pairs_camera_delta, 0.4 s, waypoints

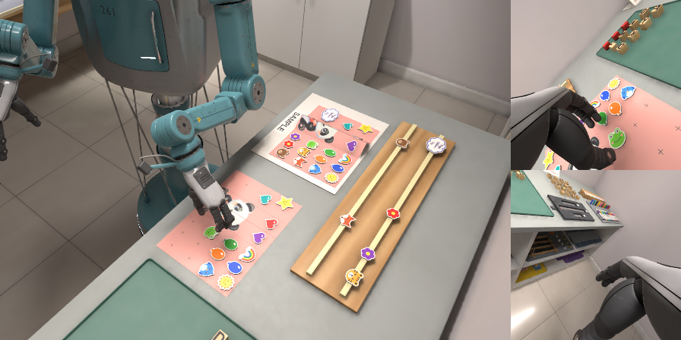R -541 -73 900, 0 68 73, -32 69 -65, 96, tips 15 -12 123, 21 106 124, 4 106 125. L -102 109 893, 0 68 73, -74 -49 46, 46, tips 15 -17 124, 21 -79 125, 5 -78 125. Base. Camera 781, 0 -68 -73

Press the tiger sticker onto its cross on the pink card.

R: position x=+0 y=+0 z=+0 | L: position x=+149 y=+33 z=-61 rotation rx=+0.3 ry=-1.3 rz=-1.3 grip=-1 thumb thumb_x=+0 thumb_y=+0 thumb_z=+0 index index_x=+0 index_y=+1 index_z=+0 middle middle_x=+0 middle_y=+1 middle_z=+0 | base forward=+0 left=+0 turn_left=+0.0
